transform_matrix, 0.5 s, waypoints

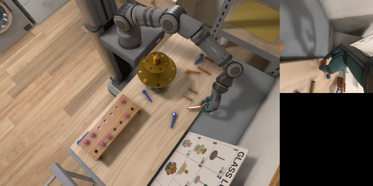R 602 -98 41, -42 -38 -82, 67 -74 -1, 8, tips 13 25 104, 13 53 105, 5 37 57. Base. Camera 569 -425 804, -30 24 -92, 76 64 -8
matrix: 0.606 0.673 -0.423 0.602 0.557 -0.739 -0.378 -0.098 -0.567 -0.006 -0.824 0.041; gripper: 0.008; thumb: 0.013 0.025 0.104; index: 0.013 0.053 0.105; middle: 0.005 0.037 0.057
base: 0.000 0.000 0.000

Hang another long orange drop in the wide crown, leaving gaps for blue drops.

matrix: 0.477 0.842 -0.253 0.579 0.796 -0.536 -0.282 -0.097 -0.373 -0.066 -0.925 0.128; gripper: 0.000; thumb: 0.014 0.033 0.101; index: 0.014 0.044 0.103; middle: 0.005 0.037 0.054
